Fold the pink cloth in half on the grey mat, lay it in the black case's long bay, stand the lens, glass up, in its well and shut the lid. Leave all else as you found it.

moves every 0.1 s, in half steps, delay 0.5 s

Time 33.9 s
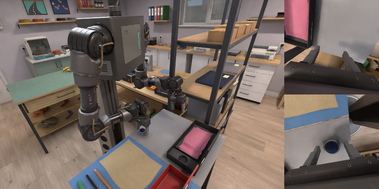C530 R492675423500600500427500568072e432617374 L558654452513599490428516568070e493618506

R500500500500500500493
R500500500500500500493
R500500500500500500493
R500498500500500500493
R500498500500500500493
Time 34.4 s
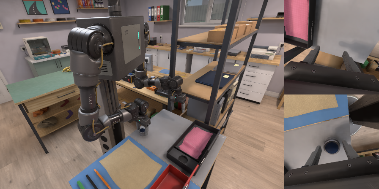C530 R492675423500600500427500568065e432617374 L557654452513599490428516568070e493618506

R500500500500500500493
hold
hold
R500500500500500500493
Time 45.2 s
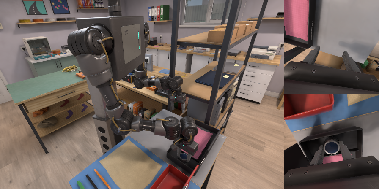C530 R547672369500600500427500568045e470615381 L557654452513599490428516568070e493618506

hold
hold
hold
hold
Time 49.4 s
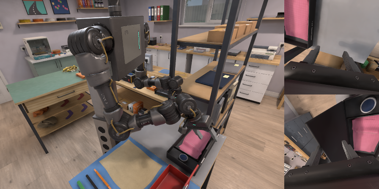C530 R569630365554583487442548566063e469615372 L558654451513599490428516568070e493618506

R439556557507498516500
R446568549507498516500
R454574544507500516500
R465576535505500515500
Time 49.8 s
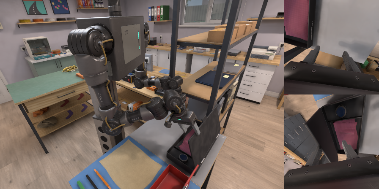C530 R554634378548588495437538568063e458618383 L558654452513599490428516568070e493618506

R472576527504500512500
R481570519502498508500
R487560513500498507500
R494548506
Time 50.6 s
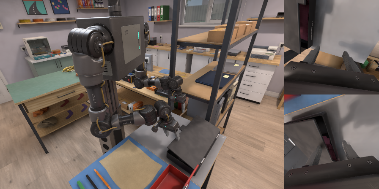C530 R537660394531595501430522569063e444618381 L557654452513599490428516568070e493618506

hold
hold
hold
hold
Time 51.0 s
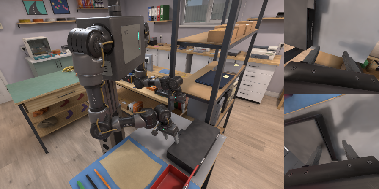C530 R536667395530596501430521569063e444618378 L557654452513599490428516568070e493618506

R497484501502500504517
R493460500
R478434505502502504500
R457426509502500504500
R437430511503500507500e459496540
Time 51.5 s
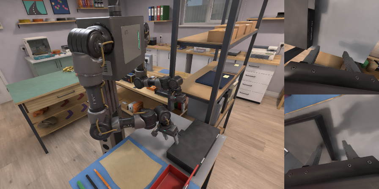C530 R536668395530595501430521568063e444618377 L557654452513599490428516568070e493618506

R428440510505500508500e455494536
R436456508505500508500e459494524
R454470507e471496517
R476484504501500503500
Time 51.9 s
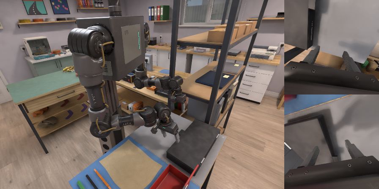C530 R534661395528596502430519569080e443618382 L558654451513599490428516568070e493618506

hold
hold
hold
hold
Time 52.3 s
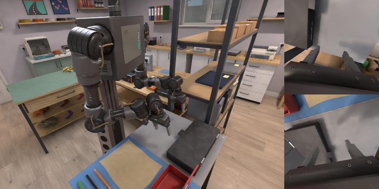C530 R522648397524597505429514569080e434617389 L557654452513599490428516568070e493618506

hold
hold
hold
hold
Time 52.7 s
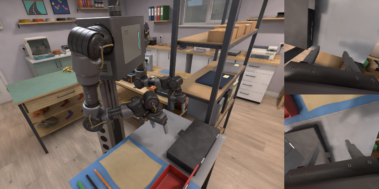C530 R519646397523597505429513569080e432617390 L557654452513599490428516568070e493618506

hold
hold
hold
hold
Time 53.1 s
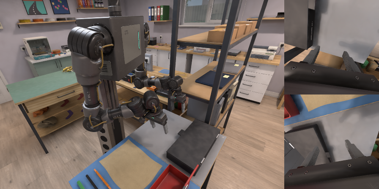C530 R519646397523597505429513569080e432617390 L557654452513599490428516568070e493618506

hold
hold
hold
hold
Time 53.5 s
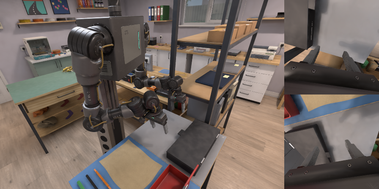C530 R519646397523597505429513569080e432617390 L557654452513599490428516568070e493618506

done
